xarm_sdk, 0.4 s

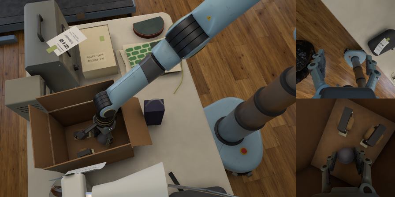R 534 -522 25, 30 -1 -95, -21 -98 -6, 50. L 614 241 318, 0 0 -100, 0 -100 0, 104. Camera 630 -284 891, -36 -19 -91, -53 85 3
right.set_servo_cartesian([533.9, -522.1, 24.5, -176.6, -17.2, -13.4])
right.set_gripper_position(407)
left.set_servo_cartesian([614.2, 240.8, 317.6, -180.0, 0.1, 0.0])
left.set_gripper_position(850)

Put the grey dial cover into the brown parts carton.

right.set_servo_cartesian([533.4, -522.5, 24.0, -176.6, -17.2, -13.3])
right.set_gripper_position(532)
left.set_servo_cartesian([614.2, 240.8, 317.7, -180.0, 0.0, 0.0])
